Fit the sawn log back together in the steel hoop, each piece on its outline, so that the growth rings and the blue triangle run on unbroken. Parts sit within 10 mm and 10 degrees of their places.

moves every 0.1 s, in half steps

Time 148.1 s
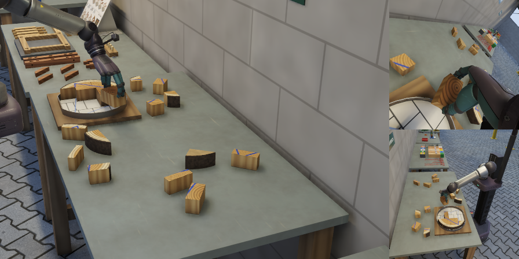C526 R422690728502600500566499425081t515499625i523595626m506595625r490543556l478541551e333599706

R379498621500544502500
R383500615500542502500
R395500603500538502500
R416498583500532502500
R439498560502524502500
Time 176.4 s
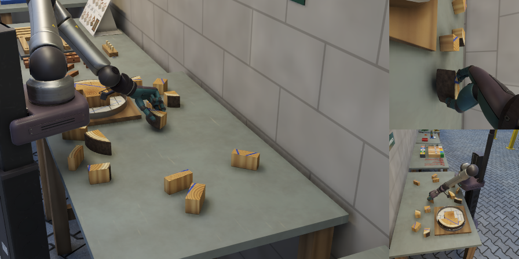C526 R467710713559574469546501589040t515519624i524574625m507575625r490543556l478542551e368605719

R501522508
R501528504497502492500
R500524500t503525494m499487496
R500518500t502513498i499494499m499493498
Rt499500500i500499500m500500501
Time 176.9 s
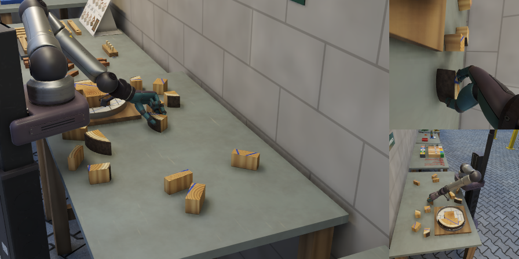C526 R467714714563570467547500588041t516519624i524574625m506575625r490543556l478542551e360617720

Rt499498500i500502500m500502500
Rt500496500i500504500m501504500
Rt500491500i500510500m500510500r500499502l500499501
Rm500509500r500497503l501498505
Rt500495500i500505500m500505500r500499505l500499504
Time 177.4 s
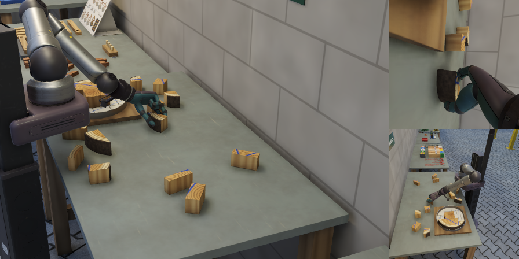C526 R467714714563571467547500588059t515510624i524584626m507585626r490541558l478540553e360617721

Rt500499500r500499503l501498504
Rm500499500r499501505l500499504
Rr500499505l501499504
Rr500499505l500501503
Rl501500502
Rl500500501
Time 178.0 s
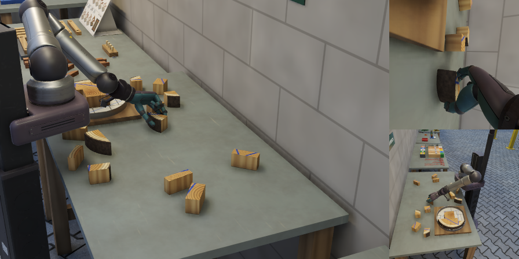C526 R467714714563571467547500588059t515509624i524584626m507584626r490540566l479539560e360617721

hold
R496492499
R490480503
R481462507
R474444511
R477440509503500505500
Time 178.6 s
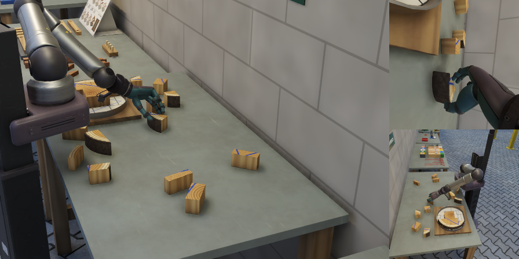C526 R464708715563571467547500588059t515510624i524584626m507584626r490540566l478539560e357612718

R487450504507500511500
R501462496515500526500e592378478
R511472493522500543500e664344466
R519474491530500559500e712332442
R523476491537500568500e730346414
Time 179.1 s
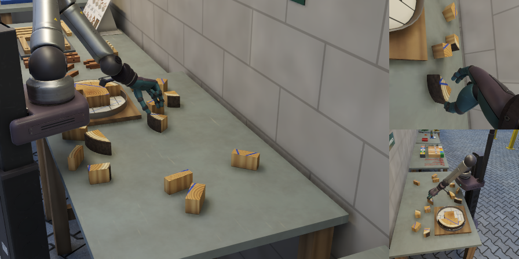C526 R463703715547584474547501588059t515509624i524584626m507584626r490540566l478539560e376588712

R523476491539500570500e720376395
R521478491537500568500e699408388
R519480491532500559500
R515484490524500546500
R511490491518500531500
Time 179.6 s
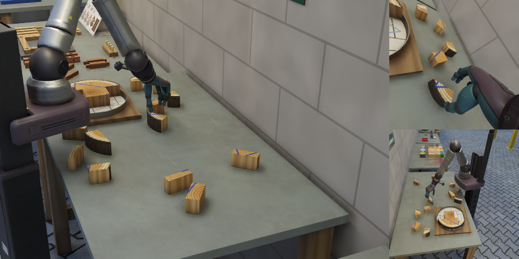C526 R466700715506600497547500588059t515509624i524584626m507584626r490540566l478539560e413570693

R505494495510500517500
hold
hold
hold
hold
R512500487t500503500i500498500m500497500
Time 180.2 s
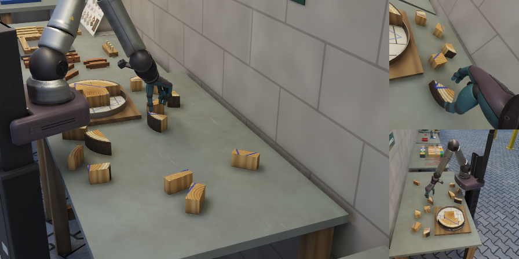C526 R466700715500600500547500588059t515509624i524584626m507584626r490540566l478539560e418569689

R526500473500498500500t500505500i500496500m500495500
R556500447500496500500t500505500i500495500m500495500
R583500423502494500500t500505500i500495500m500495500
R604502403502494500500t500503500i500499500m500498499
R614502392502494500500t501511499i499495499m499494498r500500498l500500498e588534476
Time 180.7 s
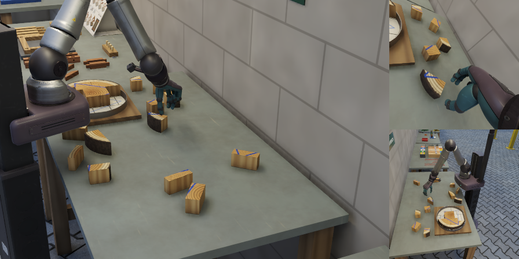C526 R478700705500600500545499589047t515516624i524578626m507578625r490540566l478539560e427571686

R616502389502494500500t500503500i500497500m500497500r500501500l501500500
R618502387500494500500t500509499i499493499m500495499r500501498l501501498
R620502387500494500500t499496500i500501500m500502501r500500501l500500501
R621502385500492500500l500500501
R619502385
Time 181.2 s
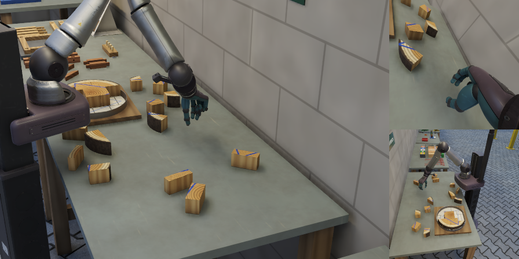C526 R501701684500600501541499591040t515520624i523575625m506575625r490540565l479539559e445580680

R618502387502494498500
R618502387502494498500
R618502387500492498500
R618502387500492498500
R616502391
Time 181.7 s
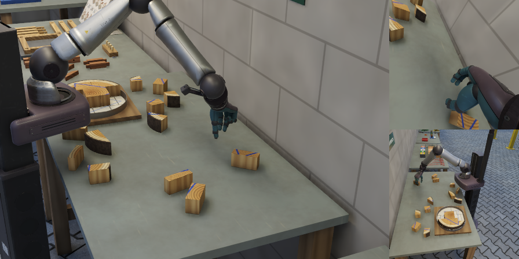C526 R525701662501600502536498593044t515518624i523576625m506576625r490540566l479539560e462593668

R607502400500494500500
R593502414
R568500435500496500500
R547500454
R526498473500498498500
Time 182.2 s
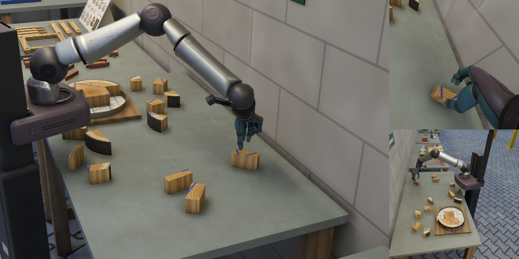C526 R543702645500600502533498594044t515518624i523576625m506576625r490540566l479539560e472606656

hold
R503498496
hold
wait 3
R495496503
hold
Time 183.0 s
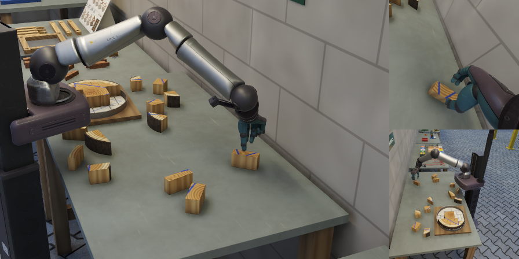C526 R544702644501600502533498595044t515518624i523576625m506576625r490540566l479539560e473607654

hold
R498498502
hold
hold
R498508500
R498518500
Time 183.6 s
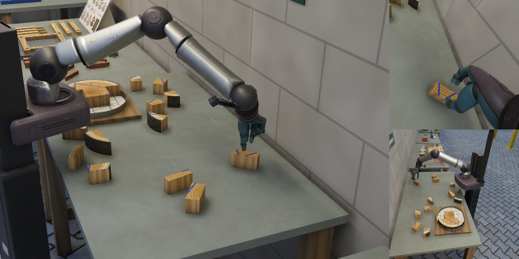C526 R544702644501600502533498595044t515518624i523576625m506576625r490540566l479539560e473607654

R498534502
R500542502t500505500i500496500m500495500
R498546502
R498542500i500496500m500495500
R498532500t500503500i500496500m500495500
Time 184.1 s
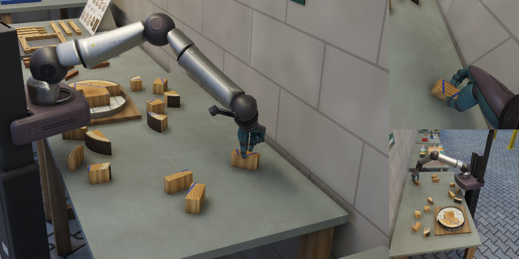C526 R545710644501600502533498595035t515522624i523572625m506571625r490540566l479539560e474612654

R498522500t500503500i500496500m500495500
Ri500496500m500495500
Rt500498500i500496500m500499500
Ri500496500
Rt501504500i500499500m500497499
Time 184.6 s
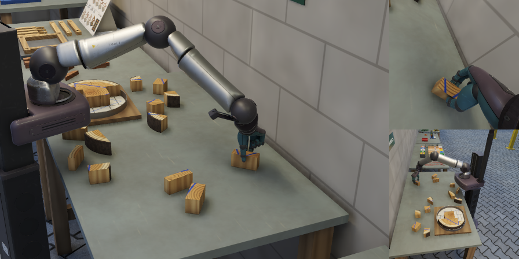C526 R545712645501600502533498595032t515521624i524567625m506568626r490540566l479539560e475614653

Rt502516497i500496499m500493497r500500498l500500498
Rt503525494i499492498m500489496r500500497
Rt502526492i499489497m500488495l501500497
Rt502525492i498488496m499486495r500500497l501501497
Rr500500497
R498486500r500500497l500500498
